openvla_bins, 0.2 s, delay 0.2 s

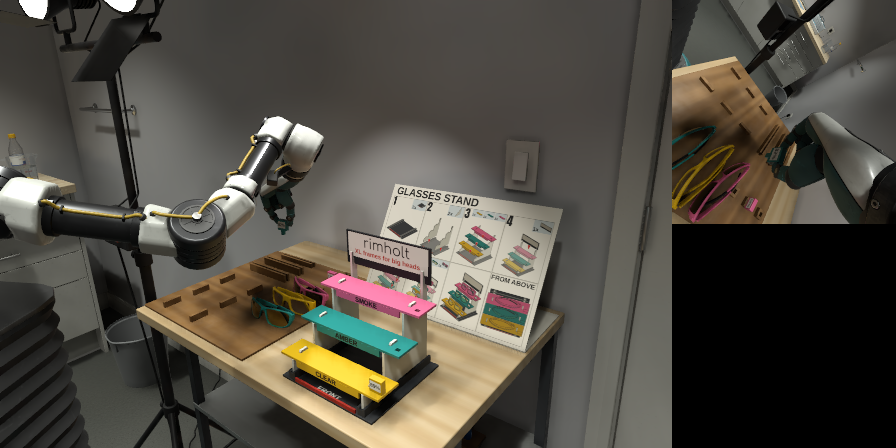R -128 -9 1207, 18 84 52, -84 -14 52, 11, tips 15 29 124, 15 65 125, 7 45 63, -10 42 56, -22 42 51. Base. Camera 582, -5 -95 -31

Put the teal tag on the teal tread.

128 128 128 128 128 128 0 128 128 128 128 128 128 128 128 128 128 128 128 128 128 128 117 119 126
